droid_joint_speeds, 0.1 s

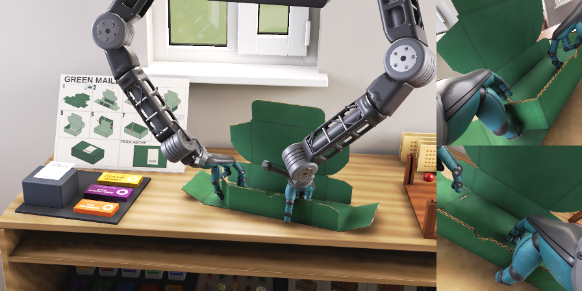R joints -36 25 -68 77 -81 -55 130, -70 -97 18, -3 12 -99, 100 -7 -4, 62, tips 15 7 125, 23 83 125, 6 85 123, -10 40 64. L joints -24 37 -78 78 -109 -43 138, -15 95 32, 12 -28 -95, -82 51 -26, 60, tips 15 -8 125, 24 -84 126, 6 -82 125, -10 -40 66. Torso joints 695. Base. Camera -1631 -410 867, 88 30 -38, 32 -95 1

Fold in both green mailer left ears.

[0.01, -0.02, -0.01, -0.02, 0.00, 0.00, 0.00, 0.36, 0.000, 0.000, 0.000, 0.000, 0.000, 0.000, 0.000, 0.000, 0.000, 0.000, 0.000, 0.000, 0.01, 0.00, 0.03, 0.08, 0.09, 0.06, -0.12, 0.74, -0.006, 0.081, 0.010, 0.004, -0.034, 0.004, 0.000, -0.038, 0.010, 0.000, 0.000, 0.015, 0.001, 0.000, 0.000, 0.00]
